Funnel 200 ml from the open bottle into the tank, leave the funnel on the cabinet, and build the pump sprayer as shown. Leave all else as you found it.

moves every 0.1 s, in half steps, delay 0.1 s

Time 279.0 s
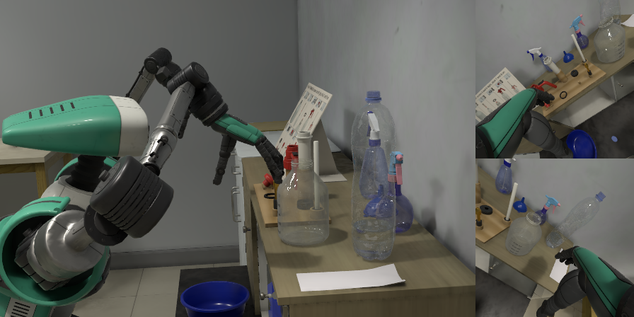C512 R501572546500600500600500506096t515488623i521606624m504606625r487607622l472604602e459557468 L473566654500600501400500495096t515512623i521394624m504394625r487393622l472396602e402576691

hold
R498494499 L498494499
R496480501e507496505 L496480501e490480499
R494462500501500498500e510486508 L494464500501500498500e480460497
R494448500e506474508 L492448499e473442497
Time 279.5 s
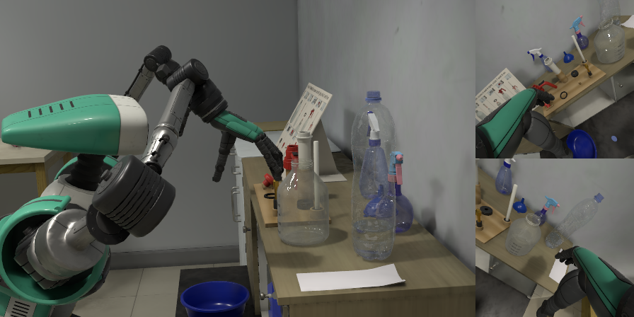C512 R501569546500600500600500506096t515488623i521606624m504606625r487607622l472604602e460557468 L472563654500600501400500495096t515512623i521394624m504394625r487393622l472396602e401575691

R494444498e501468509 L492444499501500498500e472434494
R496454499e498466506 L498454499e476440496
R500462500498500499500e494466504 L503462499e477446498
R502462501e492464504 L502462501e479446499
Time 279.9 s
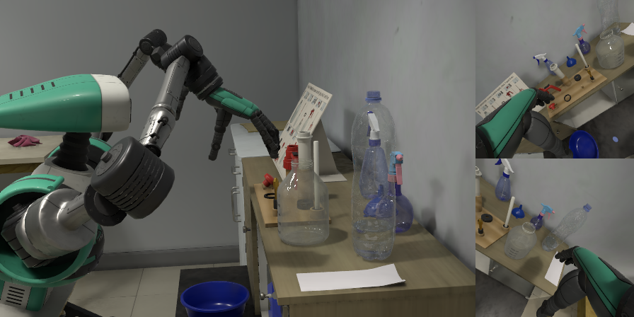C512 R500558546501600500600499505096t515488623i521606624m504606625r487607622l472604602e460551470 L471553653501600501400501495096t515512623i521394624m504394625r487393622l472396602e395562690

R500460500e490462503 L500460500e477444498
R500462500e489462500 L498460499e479446499
R500462500e489462500 L500462500e481446500
R502460501e489460502 L502460501e480442497
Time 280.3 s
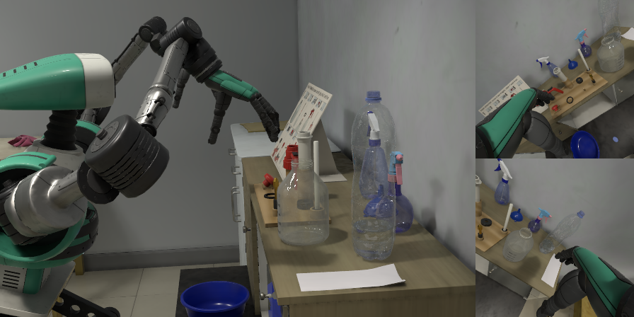C512 R500550546501600499600499506096t515488623i521606624m504606625r487607622l472604602e458543470 L471545653501600501400501495096t515512623i521394624m504394625r487393622l472396602e391550689

R502460501e490462503 L502462501e480442497
R503462499e490464503 L503460499e482442496
R503464499e492464504 L503462499e484442497
R503468499e493466502 L504466499e484444497
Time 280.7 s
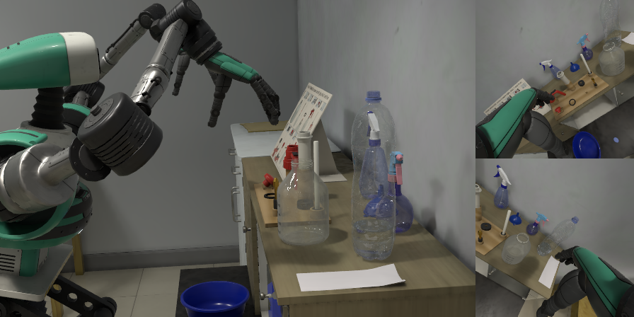C512 R501541546501600499600499506096t515488623i521606624m504606625r487607622l472604602e456534471 L472536653500600501400500495096t515512623i521394624m504394625r487393622l472396602e387537688

R504476501501500503500e493470502 L504474501499500502500e487450500
R504490501e497486501 L504488501e494470500
Re502498501 L504498499e497490501
R503504499
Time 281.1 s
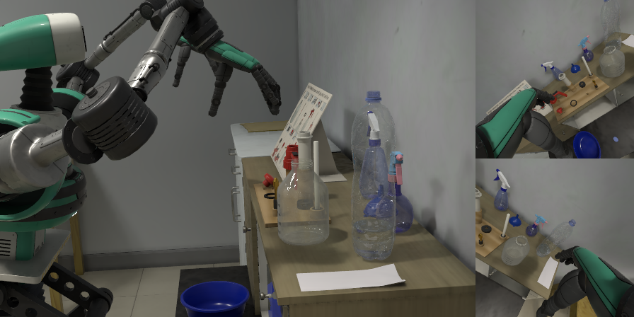C512 R501538546499600500600501506096t515488623i521606624m504606625r487607622l472604602e455529471 L472532654499600501400499495096t515512623i521394624m504394625r487393622l472396602e385527688

hold
hold
hold
B502505500
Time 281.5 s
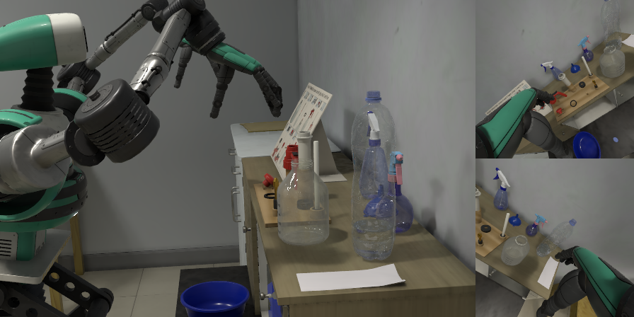C512 R501538546499600500600501506096t515488623i521606624m504606625r487607622l472604602e455529471 L473533653499600501400499495096t515512623i521394624m504394625r487393622l472396602e385527688

B508516501
R502498505 B516530502
B521541503
B523545503
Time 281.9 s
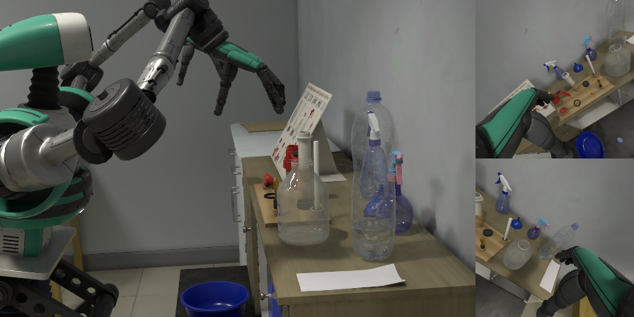C512 R505538553500600501600500506096t515488623i521606624m504606625r487607622l472604602e458529478 L476532661500600501400500494096t515512623i521394624m504394625r487393622l472396602e387527694

B521541503
L495496496 B516529502
B508514501
hold
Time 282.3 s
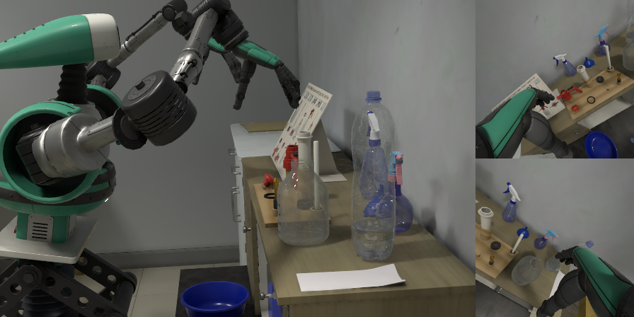C512 R513538573499600499600501507096t515488623i521606624m504606625r487607622l472604602e467529495 L483533680499600500400499494096t515512623i521394624m504394625r487393622l472396602e394527711

hold
hold
hold
hold
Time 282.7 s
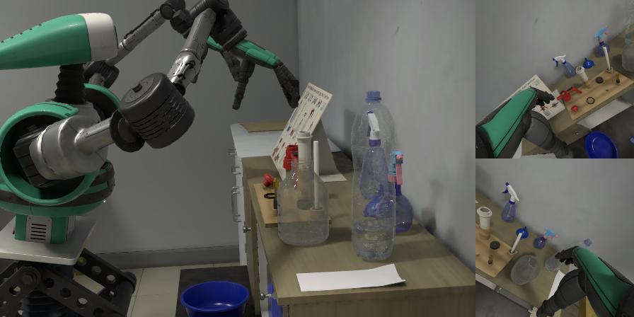C512 R512538570500600500600500507096t515488623i521606624m504606625r487607622l472604602e467529496 L482532678500600501400500494096t515512623i521394624m504394625r487393622l472396602e394527712

hold
hold
hold
hold
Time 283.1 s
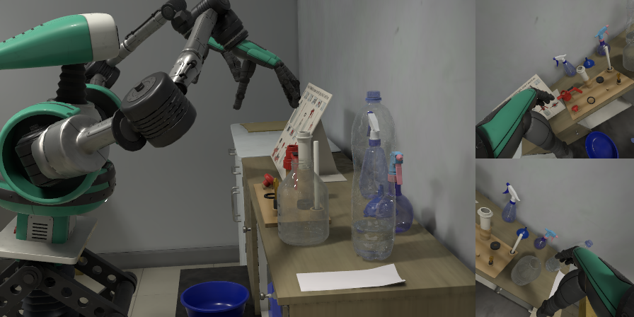C512 R512538571500600500600500507096t515488623i521606624m504606625r487607622l472604602e467529496 L483532678499600501400499494096t515512623i521394624m504394625r487393622l472396602e394527712

hold
E497506
E489528
E477560
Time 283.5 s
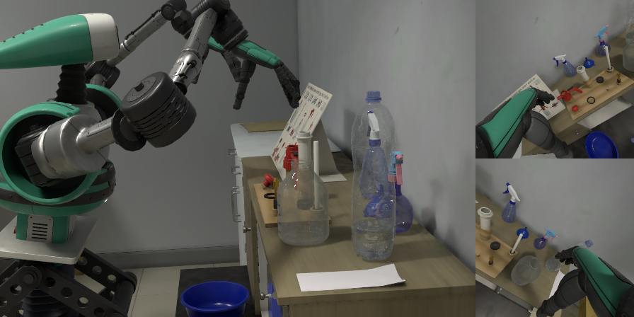C512 R512538571500600500600500507096t515488623i521606624m504606625r487607622l472604602e467529496 L483533679499600501400499494096t515512623i521394624m504394625r487393622l472396602e394527712

E464594
E454620
E449630
E452623
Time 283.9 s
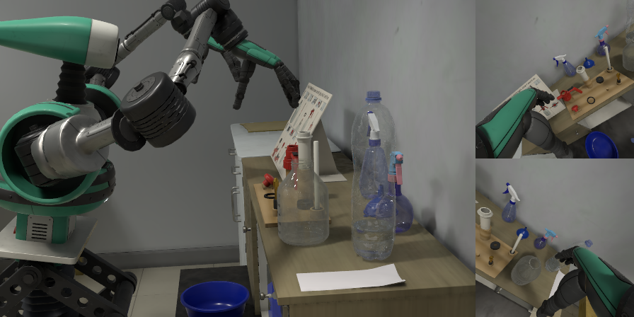C512 R512538571500600500600500507096t515488623i521606624m504606625r487607622l472604602e467529496 L483532679499600501400499494096t515512623i521394624m504394625r487393622l472396602e394527712

E461599
E475564
hold
hold
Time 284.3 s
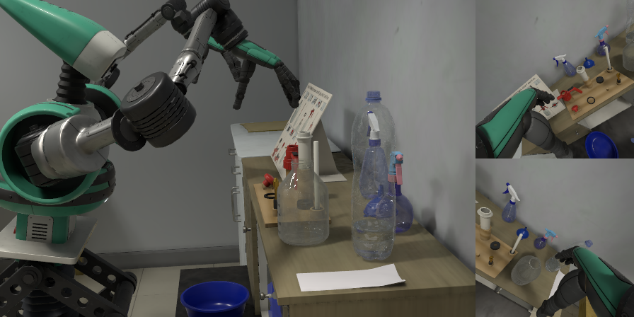C512 R512538571500600500600500507096t515488623i521606624m504606625r487607622l472604602e467529496 L483532678499600501400499494096t515512623i521394624m504394625r487393622l472396602e394527712

hold
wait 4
Lr500501500
Li501500500m501500500r500518501l500505503
Li502500500r501547490l503533506
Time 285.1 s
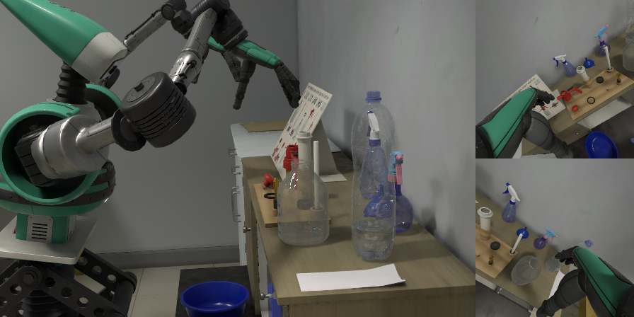C512 R512538571500600500600500507096t515488623i521606624m504606625r487607622l472604602e467529496 L483532679499600501400499494096t515512623i521394624m504394625r487394622l472396602e394527712

Lm502500500r502563461l507560489
Li502500500r502546449l507559461
Lr501520456l502532454
Ll501507468
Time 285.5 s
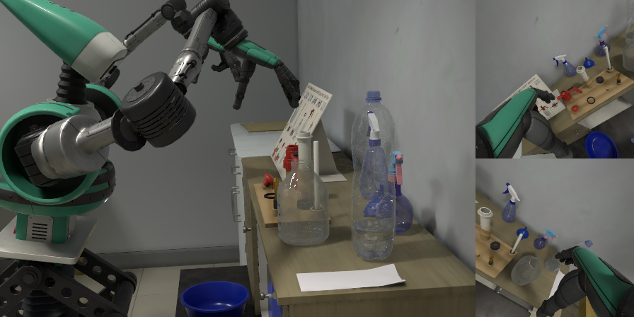C512 R512538571500600500600500507096t515488623i521606624m504606625r487607622l472604602e467529496 L483532679499600501400499494096t515512623i523395624m506394625r489459580l478461582e394527712

Lr501501493l501499490
Lr501500498l501500498
L500500502r501500499l501500498
L504502508496498498500r500500499
L507504518492494498500
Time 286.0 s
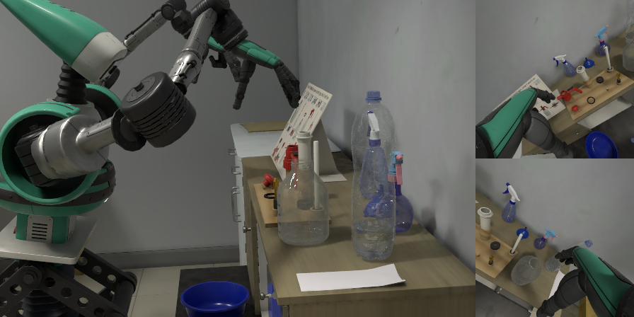C512 R512538571500600500600500507096t515488623i521606624m504606625r487607622l472604602e467529496 L483533679499600501400499494096t515512623i524395624m506394625r490460567l479461562e394527712

L511508528488490496500l500500499e500528510
L517514537484488495500e500538512
L523518539482488493500e510546512
L531526539480488493500e518554513
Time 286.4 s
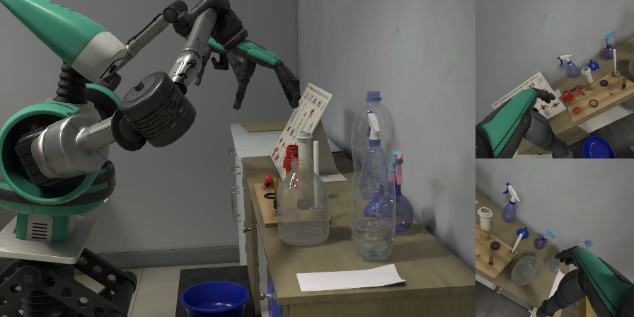C512 R512538571500600500600500507096t515488623i521606624m504606625r487607622l472604602e467529496 L485534684503600493401502487096t515512623i524395624m506394625r490460566l479461560e395533714

L539532533478488493500e524562513
L549538522476490495500e538564511
L560540506478494497500e550562504
L568544488480496497500e564558500
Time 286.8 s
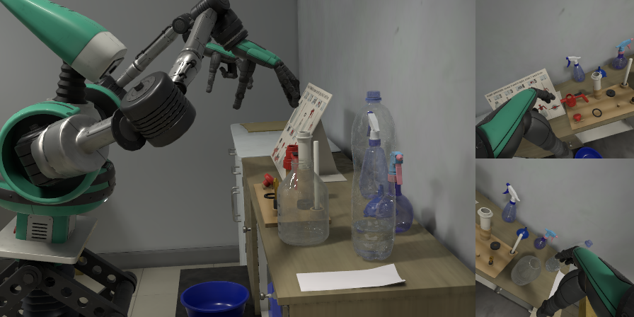C512 R512538571500600500600500507096t515488623i521606624m504606625r487607622l472604602e467529496 L493541690509597477402504479096t515512623i524395624m506394625r490460566l479461560e400546716

L577540469484500497500e574548492
L582532447490502498500e587536485
L585522427496506498500e587520479
L581516411500508498500e591506471
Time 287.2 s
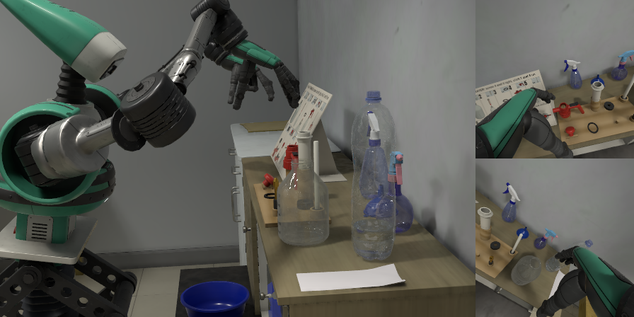C512 R512538571500600500600500507096t515488623i521606624m504606625r487607622l472604602e467529496 L509549684510593466402502478096t515512623i524395624m506394625r490460566l479461560e415556715

L575506400506508496500e587492467
L570498396512508494500e585480461
L561490398516508491500e573468460
L549484402520508491500e565460458
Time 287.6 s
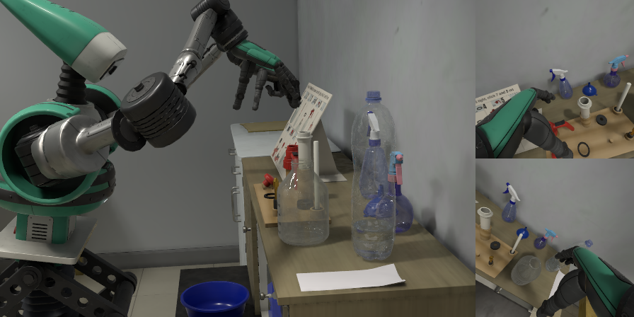C512 R512538571500600500600500507096t515488623i521606624m504606625r487607622l472604602e467529496 L523551668509594468401504484096t515512623i524395624m506394625r490460566l479461560e434555709

L539482411520506489500e555460460
L533480423520504489500e545458461
L526482437520502489500e535460465
L520484449518502491500e525464471
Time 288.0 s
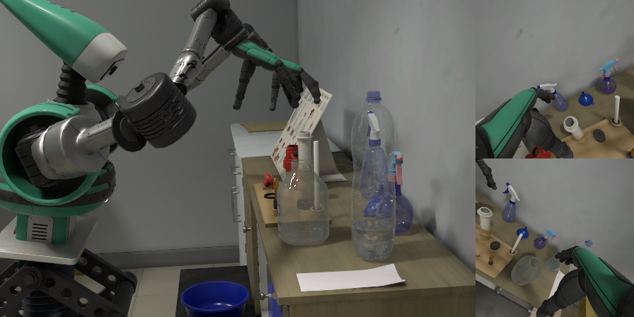C512 R512538571500600500600500507096t515488623i521606624m504606625r487607622l472604602e467529496 L534548649513597481401511490096t515512623i524395624m506394625r490460566l479461560e447547701

L513486462514500492500e517468477
L507490476508500494500e508478486
L502496488504500496500
hold
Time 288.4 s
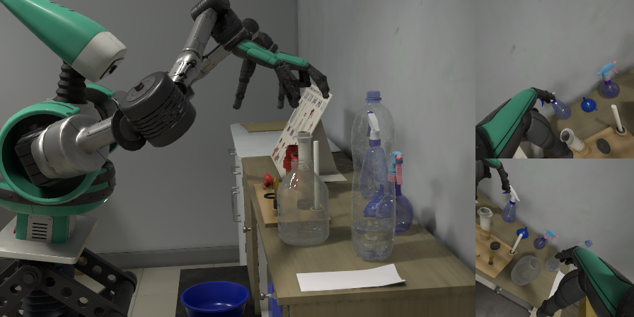C512 R512538571500600500600500507096t515488623i521606624m504606625r487607622l472604602e467529496 L539545640519598493402518493096t515512623i524395624m506394625r490460566l479461560e451540695

hold
L500498500
hold
L504504498t500496501i500507501m500504500
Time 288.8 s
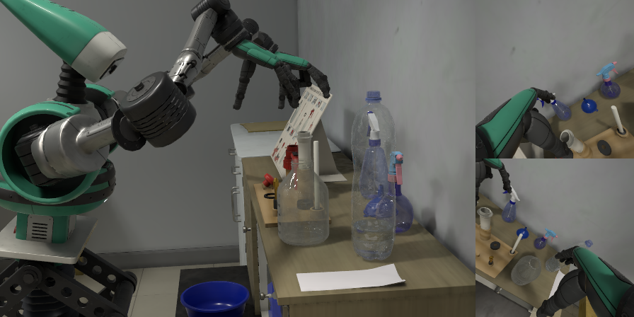C512 R512538571500600500600500507096t515488623i521606624m504606625r487607622l472604602e467529496 L539545639519598494402519493096t515512623i524395624m506394625r490460566l479461560e451540695

L518520493502502500500t500490501i500513501m500510500
L532534487504502500500t500489501i500514501m500512500
L541542481504502500500t500488500i500512500m500512500
L543546481504504500500t500488500i500511500m500512500
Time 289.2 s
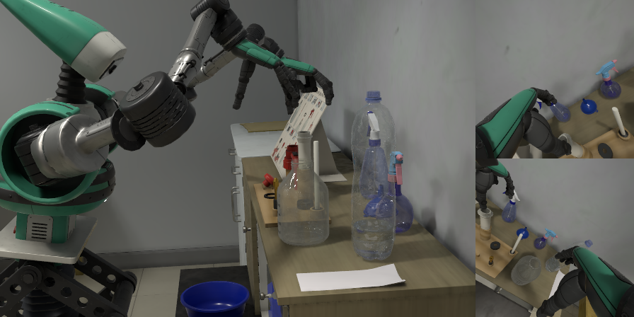C512 R512538571500600500600500507096t515488623i521606624m504606625r487607622l472604602e467529496 L544549638519598496402519494081t515502624i524408626m506404625r490460566l479461560e453541694

L545548481504504498500t500487500i500511500m500512500
L545546481504502498500t500486500i500511500m500512500
L543546479504502498500t500488500i500512500m500512500
L543546479504502500500t500490500i500505500m500512500
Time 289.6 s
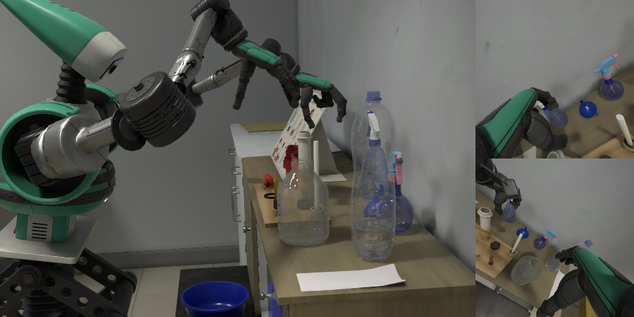C512 R512538571500600500600500507096t515488623i521606624m504606625r487607622l472604602e467529496 L553559634519598498402519497052t515487624i524422626m506419625r490460566l479461560e458544688

L545546481504504498500t500497500i500505500m500505500
L545546481504504498500t500498500m500504500e519508471
L545548481504502498500t500497500
L545544481504502498500t500496499i500503499m500504499r500500499l500500499
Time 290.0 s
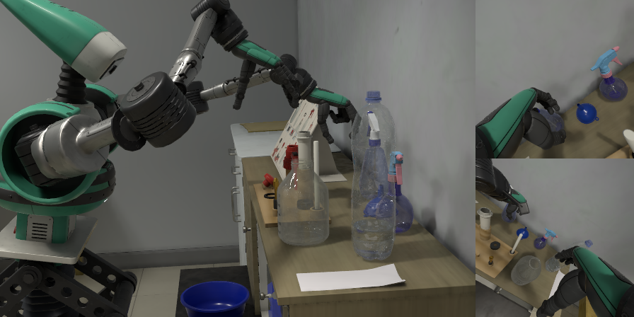C512 R512538571500600500600500507096t515488623i521606624m504606625r487607622l472604602e467529496 L563569630519598501402519500038t515481624i524428626m506427625r490460566l479461560e463547682

L543546479504504500500t500499500i500501500m500501500r499500500
L543546479t500499500r499500500
L545548479504502498500i500499500r500500501
L545546481504502498500
